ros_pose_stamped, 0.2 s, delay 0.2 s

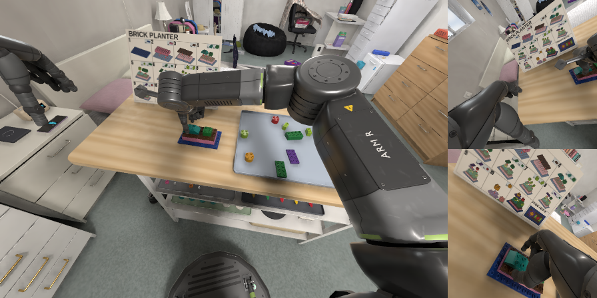R 614 13 63, 1 4 -100, 93 -36 0, 29, tips 15 17 124, 15 77 125, 6 44 68, -10 41 59, -22 40 54. L 497 261 262, 0 -1 -100, -100 0 0, 96, tips 15 12 123, 21 -106 124, 4 -106 125, -13 -107 122, -28 -104 102. Base. Head -11 40. Camera 166 -15 447, 62 -15 -77, -20 -98 4
right_pose: {position: {x: 0.6136, y: 0.0130, z: 0.0631}, orientation: {x: -0.824, y: -0.566, z: -0.014, w: 0.012}}
right_gripper: {position: 0.0285}
right_thumb: {thumb_x: 0.0148, thumb_y: 0.0170, thumb_z: 0.1242}
right_index: {index_x: 0.0145, index_y: 0.0774, index_z: 0.1253}
right_middle: {middle_x: 0.0064, middle_y: 0.0436, middle_z: 0.0676}
right_ring: {ring_x: -0.0098, ring_y: 0.0415, ring_z: 0.0589}
right_little: {little_x: -0.0216, little_y: 0.0396, little_z: 0.0535}
left_pose: {position: {x: 0.4966, y: 0.2609, z: 0.2622}, orientation: {x: 0.708, y: -0.707, z: 0.002, w: 0.003}}
left_gripper: {position: 0.0960}
left_thumb: {thumb_x: 0.0151, thumb_y: 0.0120, thumb_z: 0.1231}
left_index: {index_x: 0.0211, index_y: -0.1057, index_z: 0.1242}
left_middle: {middle_x: 0.0040, middle_y: -0.1062, middle_z: 0.1253}
left_ring: {ring_x: -0.0125, ring_y: -0.1069, ring_z: 0.1215}
left_little: {little_x: -0.0281, little_y: -0.1044, little_z: 0.1022}
base: {forward: 0.0000, left: 0.0000, turn_left: 0.000}
head: {pan: -0.201, tilt: 0.701}

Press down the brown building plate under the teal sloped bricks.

right_pose: {position: {x: 0.6064, y: -0.0072, z: 0.0642}, orientation: {x: -0.822, y: -0.567, z: -0.042, w: 0.028}}
right_gripper: {position: 0.0295}
right_thumb: {thumb_x: 0.0149, thumb_y: 0.0154, thumb_z: 0.1242}
right_index: {index_x: 0.0145, index_y: 0.0785, index_z: 0.1252}
right_middle: {middle_x: 0.0064, middle_y: 0.0432, middle_z: 0.0735}
right_ring: {ring_x: -0.0098, ring_y: 0.0411, ring_z: 0.0638}
right_little: {little_x: -0.0214, little_y: 0.0389, little_z: 0.0584}
left_pose: {position: {x: 0.4968, y: 0.2605, z: 0.2619}, orientation: {x: 0.708, y: -0.707, z: 0.002, w: 0.002}}
head: {pan: -0.198, tilt: 0.701}
